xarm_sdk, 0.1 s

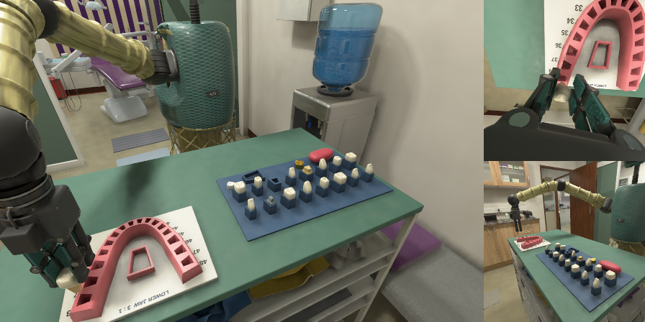R 907 -509 124, 0 -1 -100, 25 97 -1, 27. Base. Camera 1250 -351 478, -76 36 -54, 44 90 -2
arm.set_servo_cartesian([906.9, -509.4, 124.4, -179.6, 0.2, 165.4])
arm.set_gripper_position(206)
base.move(0.0, 0.0, 0.0)

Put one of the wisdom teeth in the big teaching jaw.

arm.set_servo_cartesian([906.0, -509.3, 104.7, -179.6, 0.2, 165.4])
arm.set_gripper_position(151)
base.move(0.1, 0.0, 0.0)
